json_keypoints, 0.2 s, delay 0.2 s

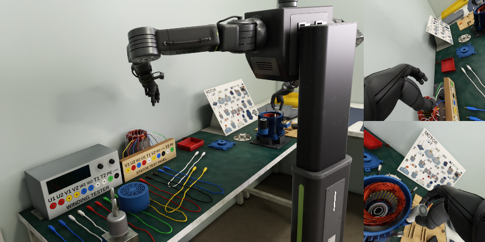R 392 -365 173, 0 1 -100, 100 1 0, 23, tips 13 21 104, 20 56 105, 6 56 105, -9 36 47, -18 35 43. L 512 319 323, 0 1 -100, -75 66 0, 44, tips 13 -11 105, 20 -68 105, 5 -68 105, -8 -34 55, -18 -33 50. Base. Camera -664 909 627, 81 -50 -29, -54 -84 -8
{"right": {"points": [391.5, -365.8, 292.8, 370.5, -365.3, 172.8, 413.1, -365.1, 172.9], "thumb": [12.9, 21.0, 104.2], "index": [20.4, 56.2, 105.1], "middle": [5.8, 56.3, 105.5], "ring": [-8.6, 35.5, 47.0], "little": [-18.1, 34.7, 42.9]}, "left": {"points": [511.7, 318.0, 443.2, 487.6, 339.8, 323.3, 536.0, 297.3, 323.1], "thumb": [12.8, -10.8, 104.5], "index": [19.9, -67.6, 105.3], "middle": [5.3, -68.1, 105.2], "ring": [-8.0, -33.6, 55.2], "little": [-17.6, -32.7, 49.8]}, "base": [0.0, 0.0, 0.000]}

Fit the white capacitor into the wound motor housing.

{"right": {"points": [390.2, -364.0, 280.5, 378.2, -364.8, 160.3, 406.3, -364.6, 160.8], "thumb": [15.9, 39.0, 99.2], "index": [19.0, 47.8, 102.9], "middle": [5.4, 46.7, 102.1], "ring": [-8.6, 36.1, 46.9], "little": [-17.7, 34.7, 42.9]}, "left": {"points": [511.8, 317.9, 443.1, 487.6, 339.7, 323.2, 536.0, 297.3, 323.1], "thumb": [12.7, -10.5, 104.6], "middle": [6.0, -67.5, 105.0], "ring": [-8.0, -33.8, 54.8], "little": [-18.0, -33.1, 49.2]}, "base": [-0.1, -0.2, 0.000]}
